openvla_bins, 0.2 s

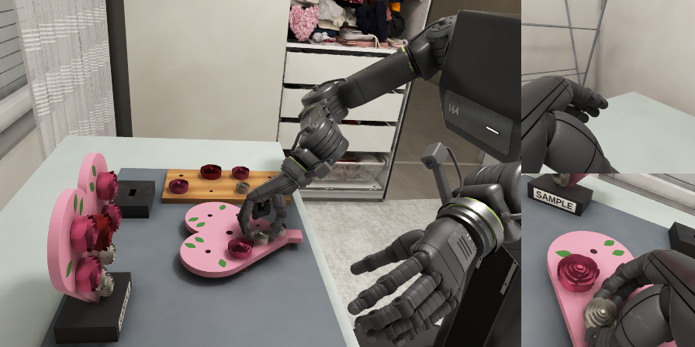R 2 111 740, -9 99 7, -100 -9 0, 24, tips 13 22 104, 21 58 105, 6 58 104, -9 36 47, -18 35 43. L 98 112 400, -83 49 26, 21 -16 96, 81, tips 13 10 103, 18 -89 104, 3 -90 105, -11 -90 102, -24 -88 86. Base. Camera 480, 8 -89 -44

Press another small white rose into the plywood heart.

129 126 128 128 128 128 81 128 125 128 128 130 128 128 130 128 128 126 128 128 128 128 128 128 128 128 128 128 255 128 128 128 128 128 128 128 128 128 128 128 128 128 128 128 128 128 128
